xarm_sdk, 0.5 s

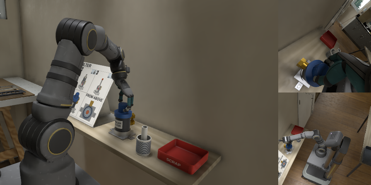R 433 127 129, 1 26 -97, -6 -97 -26, 35, tips 18 14 105, 17 63 105, 2 60 105. Base. Camera -138 -479 407, 71 65 -25, 69 -72 7
arm.set_servo_cartesian([432.7, 127.1, 129.0, -165.2, 0.5, -3.2])
arm.set_gripper_position(367)
arm.move_thumb(18.4, 14.1, 104.5)
arm.move_index(17.3, 62.5, 105.2)
arm.move_middle(2.5, 60.4, 105.1)
base.move(0.0, 0.0, 0.0)

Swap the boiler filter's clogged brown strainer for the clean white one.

arm.set_servo_cartesian([435.7, 128.9, 129.1, -164.8, 0.1, 61.0])
arm.set_gripper_position(210)
arm.move_thumb(13.3, 44.1, 95.5)
arm.move_index(17.0, 41.9, 99.3)
arm.move_middle(3.9, 50.5, 101.6)
